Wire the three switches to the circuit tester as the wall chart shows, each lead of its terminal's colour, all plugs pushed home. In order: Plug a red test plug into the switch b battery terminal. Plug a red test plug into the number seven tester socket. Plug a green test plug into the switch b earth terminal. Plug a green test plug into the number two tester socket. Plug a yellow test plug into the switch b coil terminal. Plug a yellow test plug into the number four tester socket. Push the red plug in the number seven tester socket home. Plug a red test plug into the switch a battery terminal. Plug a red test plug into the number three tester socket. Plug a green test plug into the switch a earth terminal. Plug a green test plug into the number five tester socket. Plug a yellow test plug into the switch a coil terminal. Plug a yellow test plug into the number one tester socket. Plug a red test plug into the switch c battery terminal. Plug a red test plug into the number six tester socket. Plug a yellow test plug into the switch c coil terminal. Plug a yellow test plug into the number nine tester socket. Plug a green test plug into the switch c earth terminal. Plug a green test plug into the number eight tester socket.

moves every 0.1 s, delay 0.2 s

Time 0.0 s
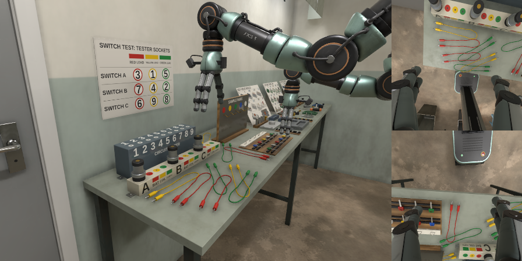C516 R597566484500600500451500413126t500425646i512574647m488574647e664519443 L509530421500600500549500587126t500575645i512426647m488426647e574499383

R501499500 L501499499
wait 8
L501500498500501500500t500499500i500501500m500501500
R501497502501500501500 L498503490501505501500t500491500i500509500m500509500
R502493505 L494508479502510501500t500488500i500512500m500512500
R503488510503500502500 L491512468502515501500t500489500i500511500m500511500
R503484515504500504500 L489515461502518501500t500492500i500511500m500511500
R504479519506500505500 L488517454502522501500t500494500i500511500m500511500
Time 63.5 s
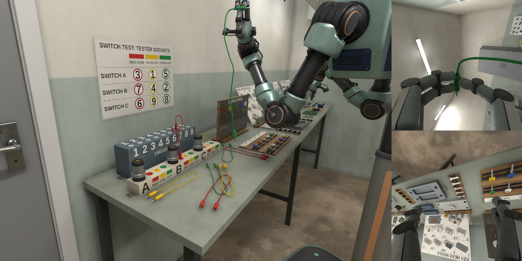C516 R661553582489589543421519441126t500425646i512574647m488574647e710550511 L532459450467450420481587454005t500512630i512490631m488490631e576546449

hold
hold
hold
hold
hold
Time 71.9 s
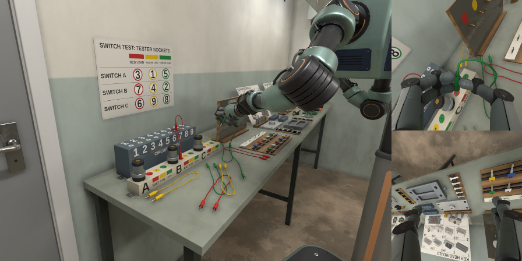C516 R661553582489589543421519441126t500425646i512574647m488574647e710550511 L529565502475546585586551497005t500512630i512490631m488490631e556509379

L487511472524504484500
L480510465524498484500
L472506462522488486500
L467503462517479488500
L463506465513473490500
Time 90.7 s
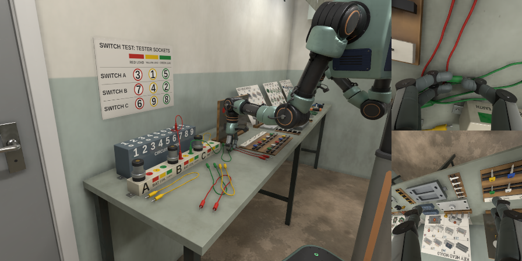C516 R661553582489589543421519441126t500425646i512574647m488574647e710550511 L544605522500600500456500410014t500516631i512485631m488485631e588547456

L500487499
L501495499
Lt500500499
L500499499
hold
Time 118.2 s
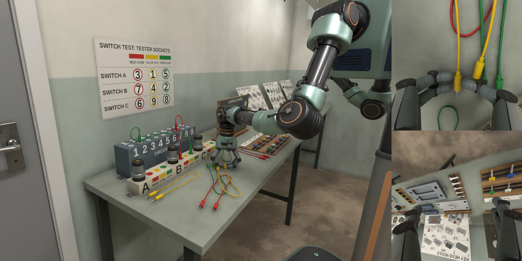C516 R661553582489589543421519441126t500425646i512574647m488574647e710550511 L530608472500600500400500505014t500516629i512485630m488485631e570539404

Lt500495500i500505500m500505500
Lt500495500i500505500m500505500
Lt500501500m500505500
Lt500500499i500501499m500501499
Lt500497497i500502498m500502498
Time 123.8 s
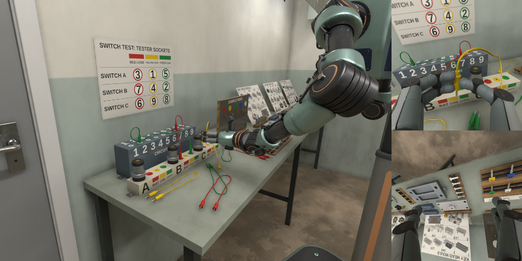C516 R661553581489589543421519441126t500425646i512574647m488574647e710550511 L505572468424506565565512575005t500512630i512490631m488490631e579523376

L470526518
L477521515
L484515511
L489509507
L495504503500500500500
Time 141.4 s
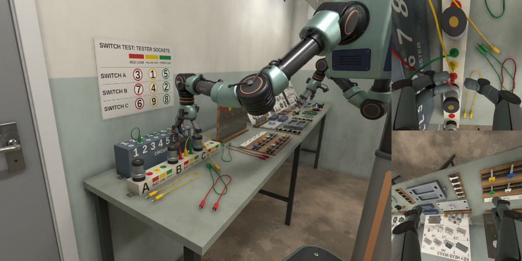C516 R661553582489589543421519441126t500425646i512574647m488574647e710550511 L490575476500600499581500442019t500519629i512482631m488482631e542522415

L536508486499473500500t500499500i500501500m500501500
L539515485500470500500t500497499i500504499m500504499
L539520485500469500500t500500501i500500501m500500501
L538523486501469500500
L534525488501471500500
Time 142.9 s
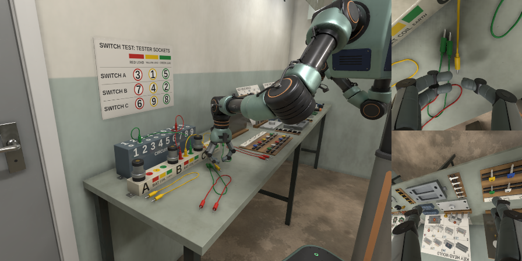C516 R661553582489589543421519441126t500425646i512574647m488574647e710550511 L523598463500600500595500532014t500516630i512485631m488485631e557524392

hold
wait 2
L502503502500498500500
L504508505500495500500
L505510506500495500500
L504510506500495500500
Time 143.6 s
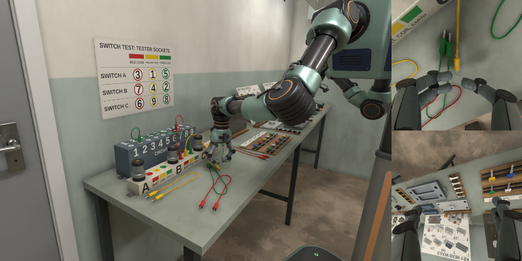C516 R661553582489589543421519441126t500425646i512574647m488574647e710550511 L524600465500600500593500536014t500516630i512485631m488485631e559527394

L503512504
L502515501
L501513500
L501508499
L501505499
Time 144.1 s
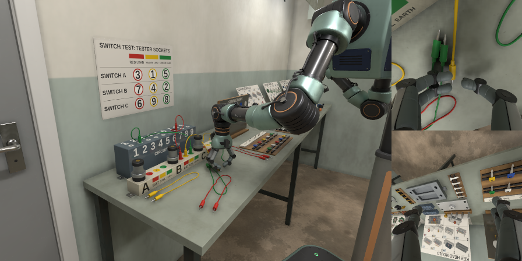C516 R661553582489589543421519441126t500425646i512574647m488574647e710550511 L524606466500600500592500539013t500516630i512486629m488485631e564533399

L500505500
L497504501i500497504
L495503503
L493503504i500494507
L492503504i500493507
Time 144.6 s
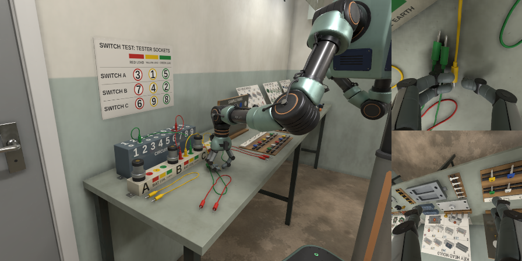C516 R662553581489589543421519441126t500425646i512574647m488574647e710550511 L523607467500600500592500539012t500516630i512489626m488485631e564534400

hold
Li500498501
L501499501
L501500502
hold
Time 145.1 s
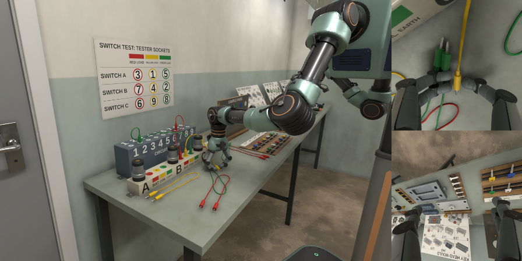C516 R661553582489589543421519441126t500425646i512574647m488574647e710550511 L521608468500600500592500539015t500516630i512484632m488485631e563535403

hold
Li500500499
hold
hold
Li500500501
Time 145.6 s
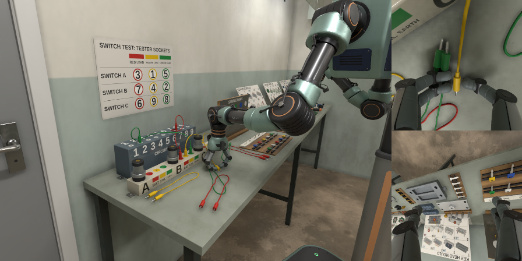C516 R661553582489589543421519441126t500425646i512574647m488574647e710550511 L521608469500600500592500539015t500516630i512484631m488485631e564535403

Li500501501
Lt500496499i500503500m500504499
Lt500495500i500505500m500506500
Lt500495500i500505500
Lt500501500i500505500m500501500
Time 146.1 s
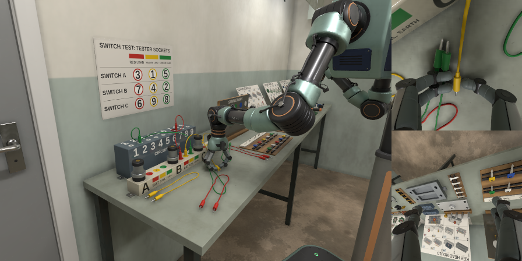C516 R661553582489589543421519441126t500425646i512574647m488574647e710550511 L521608469500600500592500539009t500514630i512486631m488488631e564535403

Lt500499498i500502499m500502499
Lt500496497i500503498m500504498
Lt500493496i500504497m500505497
Lt500494497i500504498
L501499500m500504498
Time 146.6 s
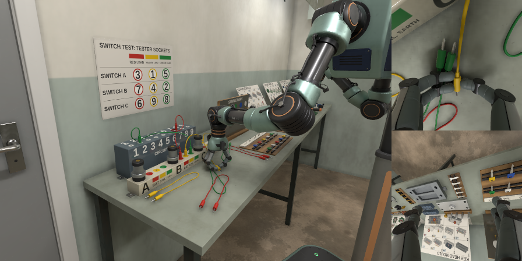C516 R661553582489589543421519441126t500425646i512574647m488574647e710550511 L521608469500600500592500539006t500513629i512489630m488490630e564535403

L501498500
L501495500
L500492499
L500490499
L501487500
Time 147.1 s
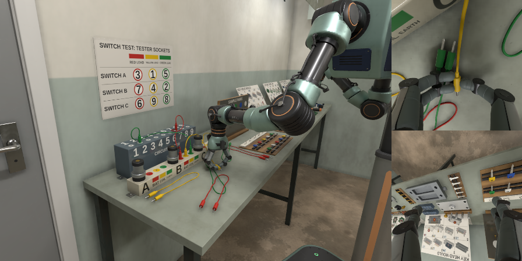C516 R661553582489589543421519441126t500425646i512574647m488574647e710550511 L521606469500600500592500539006t500513629i512489630m488490630e563535403

L501485500
L501488499
hold
hold
hold
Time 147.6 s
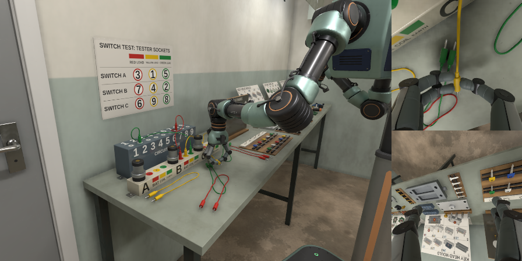C516 R661553582489589543421519441126t500425646i512574647m488574647e710550511 L521601469500600500592500539006t500513629i512489630m488490630e560532401

L502489502501503502500t500493496i500505497m500505497
L502479504501507504500t500489493i500509495m500509495
L504475508502512506500t500485490i500512493m500512493
L505476512504517508500
L506475516506523511500i500512494
L506476518506525512500t500487492i500511495m500511494
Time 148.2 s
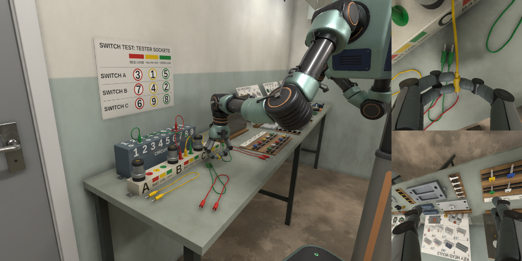C516 R661553582489589543421519441126t500425646i512574647m488574647e710550511 L522593472494600503596505526004t500511629i512489630m488490630e559529397

L506475520507526513500t500489493i500509495m500510495
L506476522509527514500t500487492i500511494m500511494
L504476524510527514500t500489493i500510495m500510495
L502477526512525514500t500487492i500511494m500511494
L500477528515524513500t500486490i500512493m500512493
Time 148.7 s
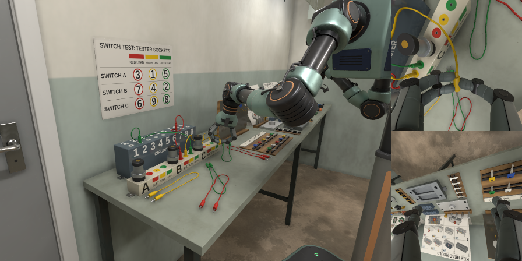C516 R661553582489589543421519441126t500425646i512574647m488574647e710550511 L524579484476593527593531478004t500511629i512489630m488490630e557524391

L497477530518523511500t500487492i500511494m500511494
L491477532523519508500t500486491i500512494m500512493
L485478530527513504500
L479477524530506502500i500512493
L475477516531500500500
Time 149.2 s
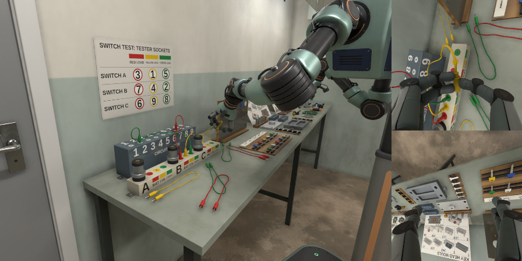C516 R661553582489589543421519441126t500425646i512574647m488574647e710550511 L522568500476575562575555463004t500511629i512489630m488490630e549509386

L470479506531496499500
L467481496531493497500
L463483487531490494500
L460485480529488492500
L458487474526485491500
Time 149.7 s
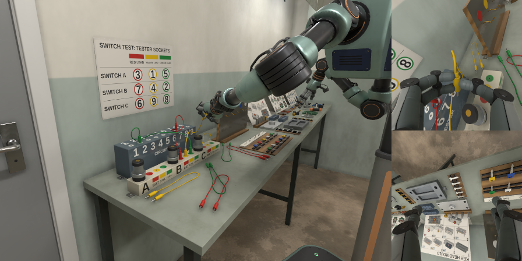C516 R661553582489589543421519441126t500425646i512574647m488574647e710550511 L506557505475532591577564499004t500511629i512489630m488490630e548506384

L458488470524483489500
L460489469521480488500
L460489468518478487500
L462493469514477486500
L461497469512475485500
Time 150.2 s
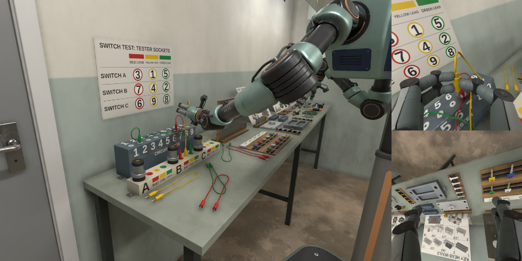C516 R661553582489589543421519441126t500425646i512574647m488574647e710550511 L481549489447499585579534551004t500511629i512489630m488490630e551509384

L459507474511476484500
L459516481510480485500
L468524495507488490500
L479528507503495496500
L488526510
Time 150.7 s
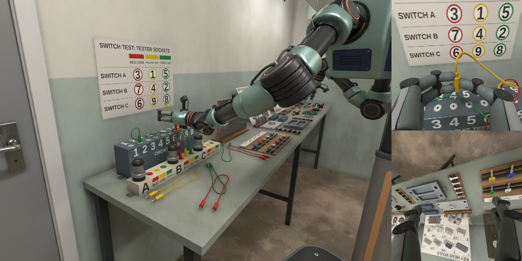C516 R661553582489589543421519441126t500425646i512574647m488574647e710550511 L460553477421502561561505579004t500511629i512489630m488490630e553518389

L493520507
L497513504t500487492i500511494
L500509502t500490494i500509495m500509495
L501504500
hold
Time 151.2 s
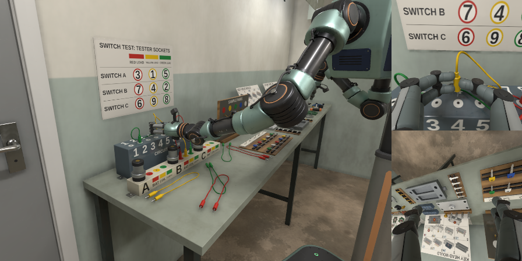C516 R661553582489589543421519441126t500425646i512574647m488574647e710550511 L454565481420503559560503580004t500511629i512489630m488490630e556529400

Lt500490494
hold
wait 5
L502502500501500501500
L502505500501500502500
L502505500501500502500
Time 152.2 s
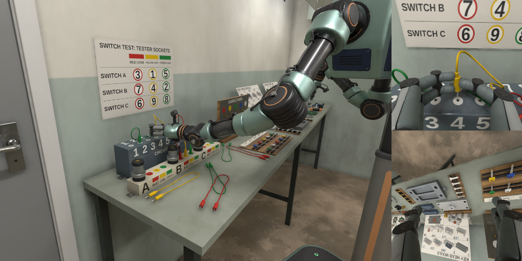C516 R661553582489589543421519441126t500425646i512574647m488574647e710550511 L454566481420503559560503580004t500512629i512489630m488491630e557530401

L502503500
L502502500
L501501500
L500500500
L500500500
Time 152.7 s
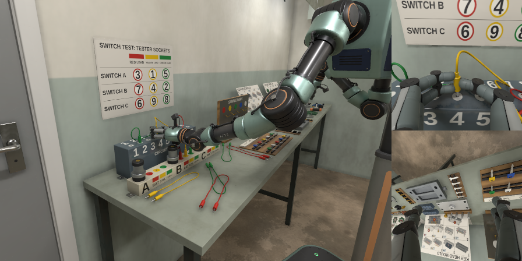C516 R661553582489589543421519441126t500425646i512574647m488574647e710550511 L455569482420501559559504580004t500512629i512489630m488490630e558532404

L499500501
hold
hold
L502500499
L502501499
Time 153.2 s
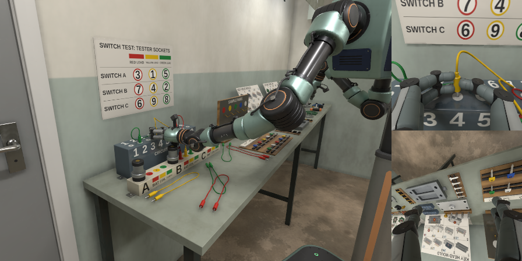C516 R661553582489589543421519441126t500425646i512574647m488574647e710550511 L454569482420501560559504580004t500512629i512489630m488490630e558532405

L502502500
hold
L501500500
Lt500488493i500511494m500511494
Lt500487491i500512493m500512493
